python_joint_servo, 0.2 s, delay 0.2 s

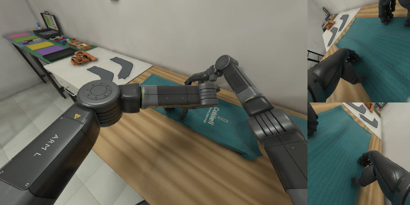R joints 82 25 -45 43 78 -75 -46, 704 -237 26, 1 0 -100, 60 80 1, 54, tips 15 12 124, 21 81 125, 4 82 125, -13 82 122, -28 84 109. L joints 101 -13 -97 69 59 -100 114, 537 -118 26, 1 1 -100, -83 -56 -1, 54, tips 15 -12 124, 21 -81 125, 4 -81 125, -13 -82 122, -28 -84 109. Torso joints 179. Base. Head 0 35. Camera 167 -2 463, 71 0 -71, 0 -100 0
right.servo_j([1.438, 0.442, -0.786, 0.751, 1.358, -1.310, -0.810])
right.gripper.move(0.054)
right.move_thumb(0.015, 0.012, 0.124)
right.move_index(0.021, 0.081, 0.125)
right.move_middle(0.004, 0.082, 0.125)
right.move_ring(-0.013, 0.082, 0.122)
right.move_little(-0.028, 0.084, 0.109)
left.servo_j([1.756, -0.222, -1.689, 1.206, 1.035, -1.744, 1.994])
left.gripper.move(0.054)
left.move_thumb(0.015, -0.012, 0.124)
left.move_index(0.021, -0.081, 0.125)
left.move_middle(0.004, -0.081, 0.125)
left.move_ring(-0.013, -0.082, 0.122)
left.move_little(-0.028, -0.084, 0.109)
torso.move(0.179)
base.move(0.000, 0.000, 0.000)
head.move(-0.001, 0.611)

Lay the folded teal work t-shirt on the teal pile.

right.servo_j([1.420, 0.440, -0.783, 0.750, 1.356, -1.296, -0.819])
right.move_thumb(0.015, 0.012, 0.125)
right.move_index(0.021, 0.082, 0.125)
right.move_middle(0.004, 0.081, 0.125)
right.move_little(-0.028, 0.083, 0.109)
left.servo_j([1.736, -0.224, -1.701, 1.201, 1.020, -1.732, 2.001])
left.gripper.move(0.055)
left.move_thumb(0.015, -0.011, 0.124)
left.move_index(0.021, -0.082, 0.125)
left.move_middle(0.004, -0.082, 0.125)
head.move(-0.003, 0.612)
